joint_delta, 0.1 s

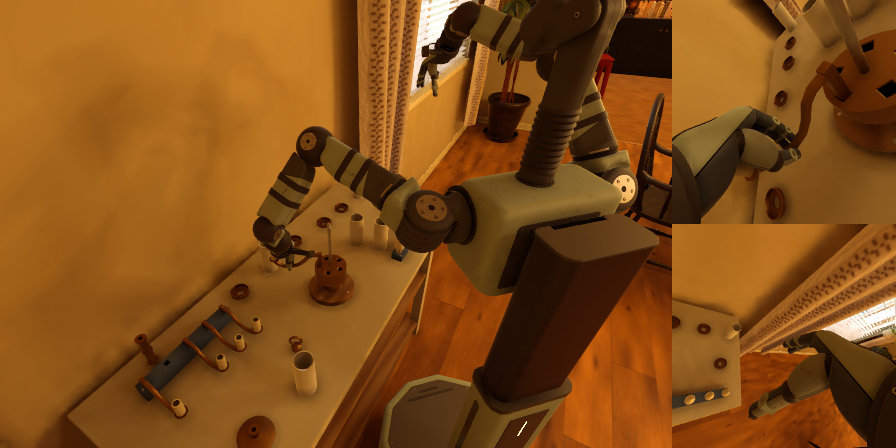R joints 148 -7 56 53 72 -38 -30, 554 -12 1331, 0 0 -100, 100 0 0, 81, tips 13 -11 103, 20 89 104, 5 90 105, -9 34 55. L joints 114 30 -54 106 -68 15 -56, 372 474 899, 0 2 -100, -98 19 1, 7, tips 12 -29 104, 20 -48 105, 5 -48 105, -8 -37 47. Torso joints 792. Base. Camera -432 515 1642, 78 -18 -60, -25 -97 -2

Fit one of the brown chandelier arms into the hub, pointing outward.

R500501500501500500500500t500500500i500500500m500500500r500500501 L498501502498501500501493t501484494i499508497m500507496r500500500 B500500500
